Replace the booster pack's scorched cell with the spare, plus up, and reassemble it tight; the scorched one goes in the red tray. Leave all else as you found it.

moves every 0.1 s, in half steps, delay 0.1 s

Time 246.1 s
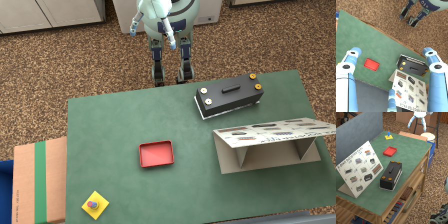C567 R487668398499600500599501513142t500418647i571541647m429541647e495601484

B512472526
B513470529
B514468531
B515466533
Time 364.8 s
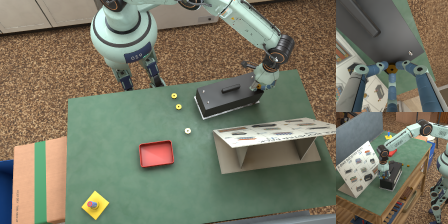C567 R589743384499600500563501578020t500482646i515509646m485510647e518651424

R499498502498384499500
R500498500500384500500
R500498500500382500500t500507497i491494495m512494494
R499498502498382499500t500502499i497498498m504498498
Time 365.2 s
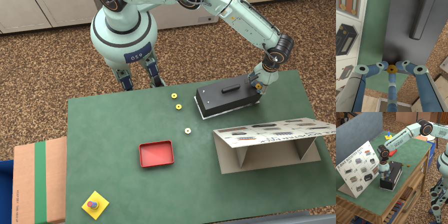C567 R589743384500600500479500598020t500482646i515509646m485510647e518651424

R499498502498400499500t500499500i501501500m499501500
R500500500500482500500t500497500i502502500m497502500
R500500500502570501500t500497500i503502500m497502500
R500500500502610501500
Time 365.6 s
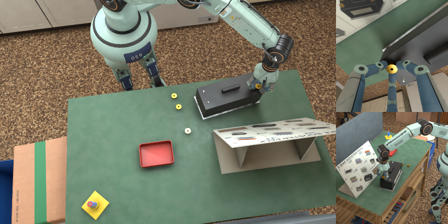C567 R589742384501600499438501578024t500479646i517510646m483510647e517650424

R500500500500616500500i502501500m497502500
R500500500500616500500t500499500i502501500m498501500
R500500500500618500500
R500500500502618501500t500499500m499500500
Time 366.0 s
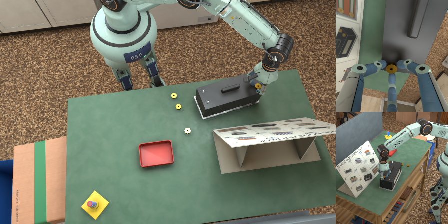C567 R589742384500600499518501598030t500477646i519512646m480512647e518651424

R500500500502618501500
R500500500500618500500
R500500500500618500500
R500500500502618501500i501500500
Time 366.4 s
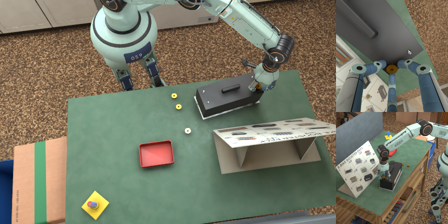C567 R589742384500600499593501536031t500476646i520512646m480512647e518651424

R500500500502618501500
R500500500500618500500
R500500500500618500500
R498500499502616501500
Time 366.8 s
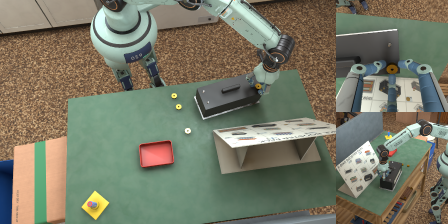C567 R589742384499600500586500449032t500476646i521512646m480512647e518651424

R498500499502616501500
R500500500500618500500
R500500500500618500500
R500500500500618500500
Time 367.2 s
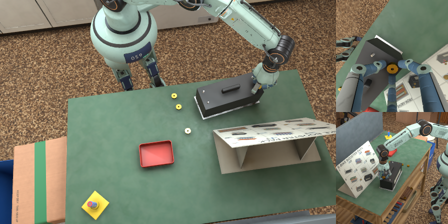C567 R589742384500600501526501403032t500476646i521512646m480512647e518651423

R500500500500618500500
R500500500500616500500
R500500500500616500500
R500500500500616500500
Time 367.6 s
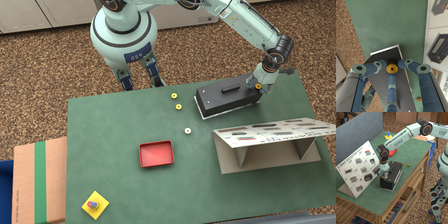C567 R589742384500600501440501420032t500476646i521512646m480512647e517651423

R500500500500616500500t500504500i497498500m505497500
R500500500502616501500
R500500500502608501500t500504500i497498500
R500500500500568500500i496498500m505497499
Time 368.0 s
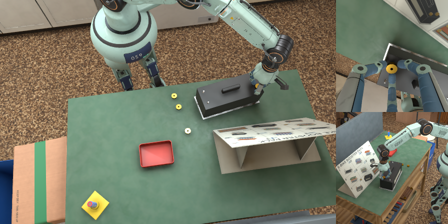C567 R589742384501600500400501506025t500479647i519511646m483510647e517651424

R500500500500524500500t500499500m505497500
Rt500499500i496498501m500499500
Rt500503499i498499499m503497498
R500500500500492500500t500508497i493496496m508495495
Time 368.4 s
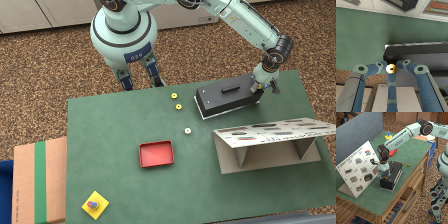C567 R589742384501600500404501526023t500479647i517510647m485509648e517650424

R500500500498450499500t500511496i489494493m513492493
R500500500498406499500t500508497i491495495m510494495
R500500500500386500500m511494495
R500500500500382500500t500509497i490494495m512493494
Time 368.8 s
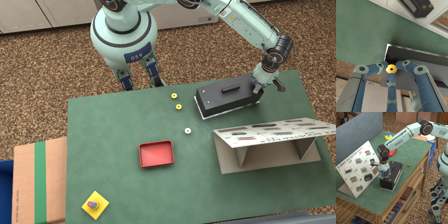C567 R589742383501600500401501490020t500481646i515509646m485509647e517650424

R500498500500382500500t500510496i489493494m513492493
R500498500500380500500i488493493m514492492
R500500500498382499500t500510495
R499498502498382499500
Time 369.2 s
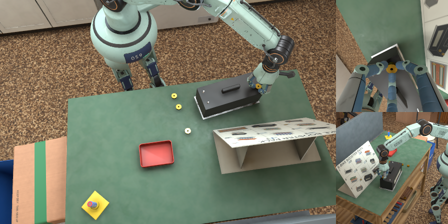C567 R589742383500600501456501410020t500481646i516509646m486509646e518651423

R499498502500384500500i488493494
R500498500500384500500
R499498502500382500500
R499498502500380500500
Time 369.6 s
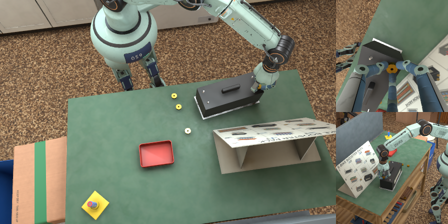C567 R589742383500600500543501409020t500482646i516510646m486510646e518651424

R499498502500384500500
R499498502500384500500
R499498502500384500500
R499498502500384500500
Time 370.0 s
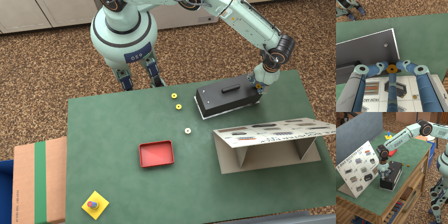C567 R589742383499600500597501477020t500482646i516510646m486510646e518652424

R499498502500382500500
R497498500500382500500
R497498500498382499500
R497498500498382499500
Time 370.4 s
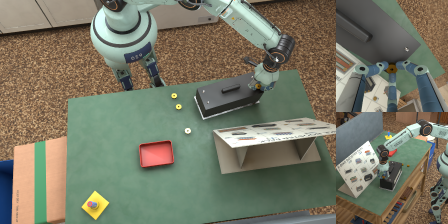C567 R589742384499600500585501552020t500482646i515510646m486510646e518651424

R500498500500384500500
R500498500500384500500
R498498499498384499500
R498498499498382499500t500507497i491495496m511494494
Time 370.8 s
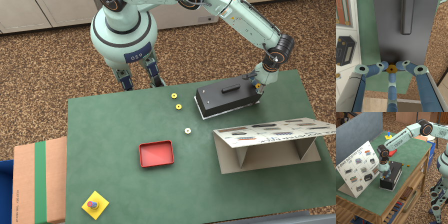C567 R589742384500600500513500599020t500482646i515510646m485509646e518651424

R500498500500384500500t500502499i497498499m504498498
R500498500500398500500t500499500i501500500m499501500
R500498500500482500500t500497500i503501500m497502500
R500500500500570500500t500497500i503502500m497502500
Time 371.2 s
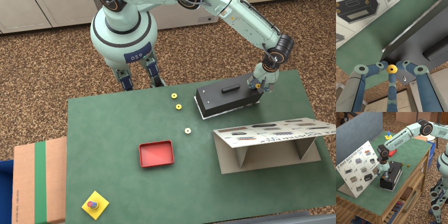C567 R589742384500600500434500575022t500481646i516510646m484510647e517651424

R500500500500610500500t500497500
R500500500500618500500t500499500i501501500
R500500500500618500500i501500500m498501500
R500500500502618501500t500499500i501500500
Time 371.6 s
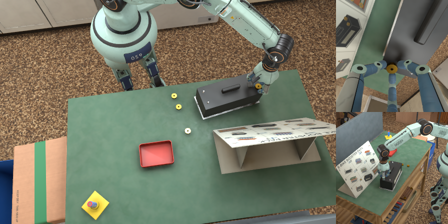C567 R589742383500600499496501600028t500477646i519512646m482512647e517650424

R500500500502616501500i502500500m498500500
R500502500502618501500
R500500500500618500500
R500500500500616500500
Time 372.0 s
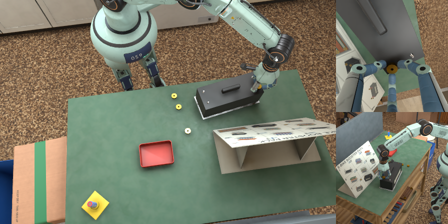C567 R589742384500600500583501556031t500477646i520512646m480512647e518651424

R500500500502618501500
R500500500502618501500
R500500500500618500500
R500500500500618500500t500504501i496498501m505497500
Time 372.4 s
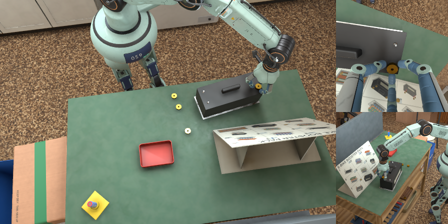C567 R589742384499600500595501470031t500477646i521512646m479512647e518651424

R500500500502618501500i496498501
R500500500502610501500t500504500i496498500
R500500500500568500500t500506500i494497500m505497500
R500500500500524500500i498499499m501499499
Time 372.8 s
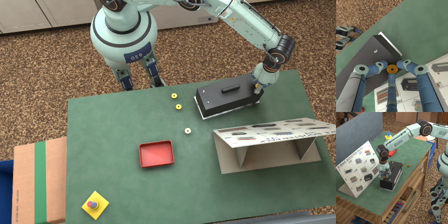C567 R589742384499600501549501413024t500480647i518510647m483510647e518652423

Rt500501500i498499499m502498499
Rt500504497i493496496m507495496
R500500500498492499500t500508495i487492493m513491493
R500500500498450499500t500511495i485491492m515490492
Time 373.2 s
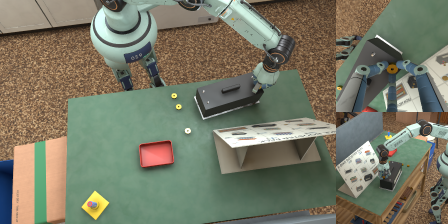C567 R589742384499600501540501408021t500482647i516510647m484510647e518651424

R499498502500406500500
R499498502500388500500t500510495
R500498500500382500500
R499498502500382500500m515492492
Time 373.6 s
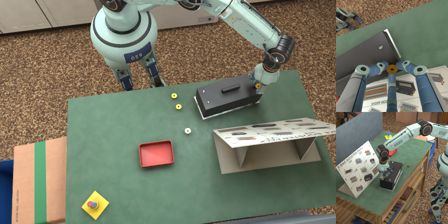C567 R589742384499600500589501455020t500483646i515510646m484509647e518651424

R499498502500382500500
R499498502500382500500
R499498502500384500500i488490493
R497498500498382499500
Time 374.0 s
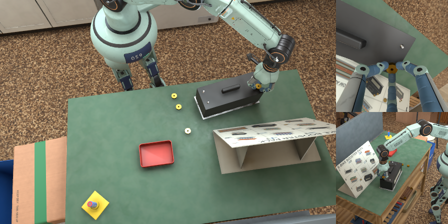C567 R589742384499600500595501532019t500483646i514510646m484509647e518651424

R498498499498382499500
R500498500500384500500
R498498499500384500500
R498496499498382499500
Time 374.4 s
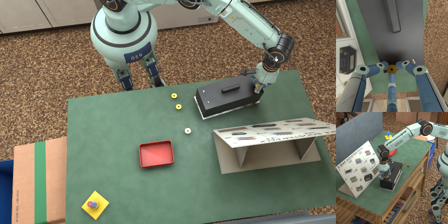C567 R589742384500600499534501594019t500482646i515510646m484509647e518651424

R500494500498382499500
R499494502500382500500
R500496500500390500500
R500498500500432500500
